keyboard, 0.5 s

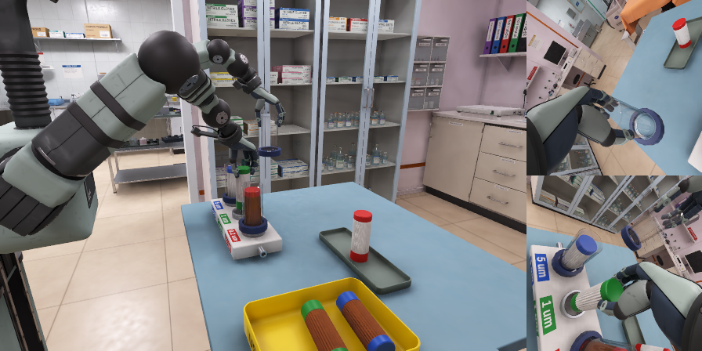R -63 261 839, 1 100 0, 61 0 79, 32, tips 13 19 104, 18 63 105, 4 63 105, -10 56 102. L 17 147 993, -1 100 1, -100 -1 -1, 47, tips 13 -10 105, 18 -70 105, 4 -71 105, -10 -64 102. Base. Camera 438, 0 31 95, 100 1 0

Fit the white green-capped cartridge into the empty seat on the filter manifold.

R> d1 f29 x15 L> x15
